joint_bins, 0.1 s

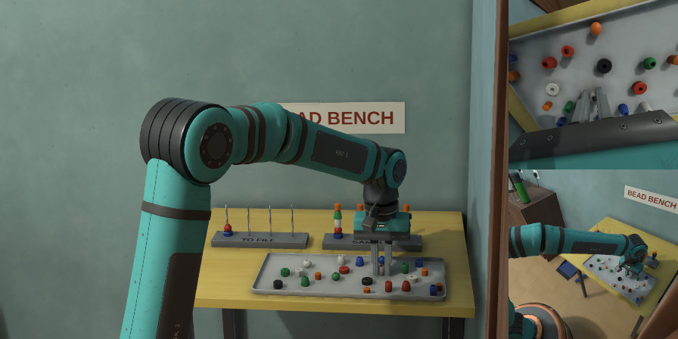R joints 49 13 101 0 66 -31, 521 -530 18, 0 0 -100, 31 95 0, 13. Camera -1025 -99 757, 95 -11 -30, -13 -99 -5

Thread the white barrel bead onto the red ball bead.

128 127 127 128 129 128 21
